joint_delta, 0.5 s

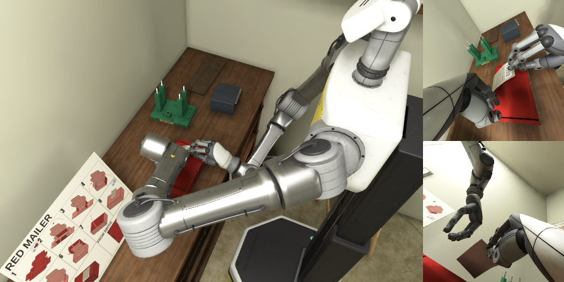R joints 20 16 -81 77 -89 -86 117, 505 20 967, 95 0 -30, 30 1 95, 0, tips 17 43 133, 24 55 134, 4 53 134, -11 46 60. L joints 64 53 -93 112 54 -41 27, 560 125 958, -10 16 -98, -50 84 19, 10, tips 16 -38 134, 25 -64 136, 7 -63 136, -11 -65 131. Torso joints 901. Base. Camera 152 711 2014, 23 -57 -79, -92 -40 2

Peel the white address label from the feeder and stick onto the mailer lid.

R464422516361485436541500t491526488i498486494m501491495r500499500 L500499500500500500500501t500500500i500500500 B500500500
